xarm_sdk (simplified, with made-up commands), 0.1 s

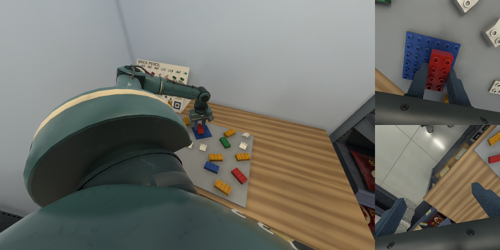R 347 -103 387, 0 0 -100, 0 100 0, 110. L 393 498 54, 1 0 -100, -96 26 -1, 30. Base. Head 60 43. Camera 71 71 575, 36 63 -69, 87 -50 0
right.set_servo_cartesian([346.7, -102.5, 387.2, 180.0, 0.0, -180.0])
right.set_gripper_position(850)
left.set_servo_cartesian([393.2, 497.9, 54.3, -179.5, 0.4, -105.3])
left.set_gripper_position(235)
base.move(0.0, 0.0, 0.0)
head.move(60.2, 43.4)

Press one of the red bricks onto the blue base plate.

right.set_servo_cartesian([346.4, -102.3, 387.3, 180.0, 0.0, -180.0])
left.set_servo_cartesian([392.7, 497.0, 49.3, -179.4, 0.3, -105.2])
left.set_gripper_position(0)
base.move(-0.1, 0.0, 0.0)
head.move(60.0, 43.4)
